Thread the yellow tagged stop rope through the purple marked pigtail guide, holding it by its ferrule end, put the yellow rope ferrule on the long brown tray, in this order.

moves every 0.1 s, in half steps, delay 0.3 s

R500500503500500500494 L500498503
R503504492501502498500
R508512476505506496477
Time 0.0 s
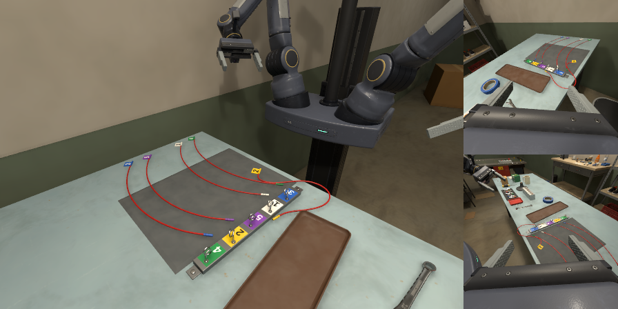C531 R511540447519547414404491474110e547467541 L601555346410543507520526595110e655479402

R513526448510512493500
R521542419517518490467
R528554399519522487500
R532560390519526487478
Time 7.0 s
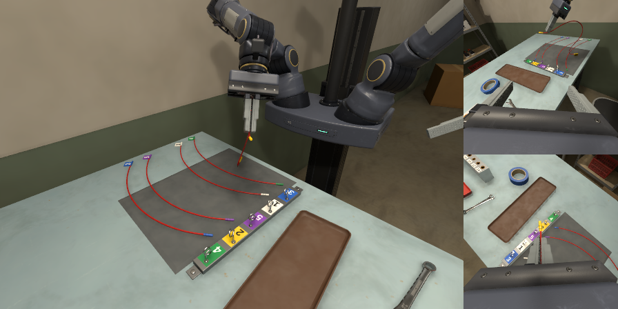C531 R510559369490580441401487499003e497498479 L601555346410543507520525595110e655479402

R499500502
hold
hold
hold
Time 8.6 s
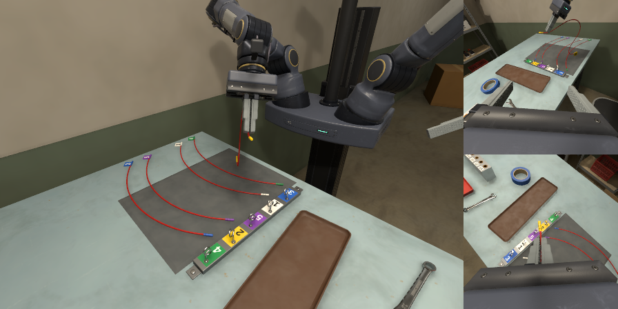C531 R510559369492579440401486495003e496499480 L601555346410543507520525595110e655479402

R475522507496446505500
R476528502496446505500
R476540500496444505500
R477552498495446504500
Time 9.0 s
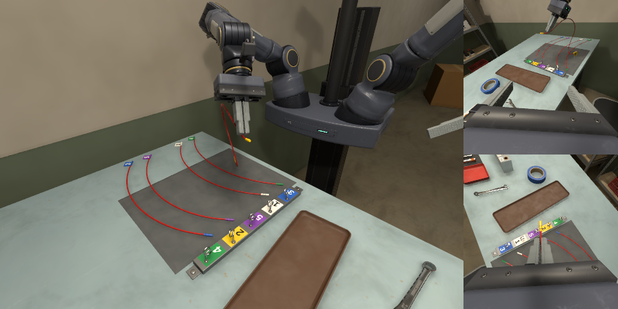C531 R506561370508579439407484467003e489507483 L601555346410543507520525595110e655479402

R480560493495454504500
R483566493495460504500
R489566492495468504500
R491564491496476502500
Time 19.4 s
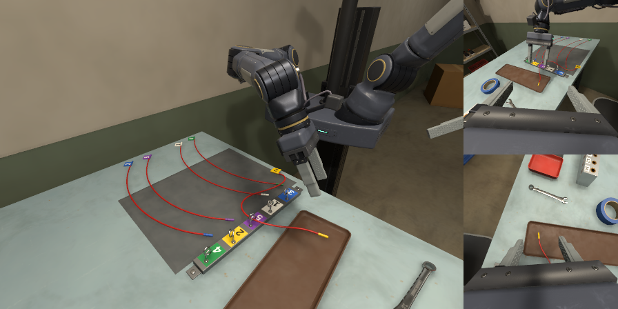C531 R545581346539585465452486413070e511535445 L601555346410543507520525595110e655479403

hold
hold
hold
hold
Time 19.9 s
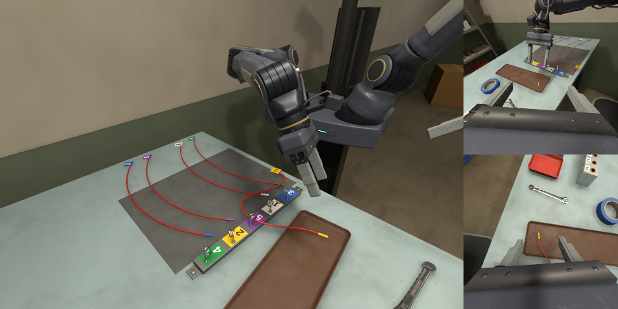C531 R545581346539585465452486413070e511535445 L601555346410543507520525595110e655479403

done
